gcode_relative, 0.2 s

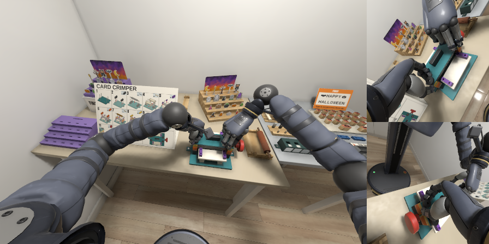R 491 -98 111, 0 0 -100, -68 73 0, 25, tips 15 27 125, 24 67 125, 7 67 125, -10 40 65, -22 39 59. L 476 55 111, 0 -1 -100, -92 39 0, 24, tips 15 -28 125, 24 -66 125, 6 -66 125, -10 -40 66, -21 -39 60. Base. Camera 131 21 522, 72 18 -67, 25 -97 0

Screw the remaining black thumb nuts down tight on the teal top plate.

T1 G91 G1 X0.1 Y-0.4 Z0.5 A0.3 B0.1 C10.6 S20.0
T1 M100 (thumb) 0.1 2.7 -1.3
T1 M100 (index) -0.6 -1.4 -0.5
T1 M100 (middle) 0.1 -1.5 -0.9
T2 G91 G1 X-0.2 Y0.0 Z0.0 A-0.1 B0.0 C11.0 S17.6
T2 M100 (thumb) 0.5 -4.4 -1.5
T2 M100 (middle) 0.0 0.3 -1.0
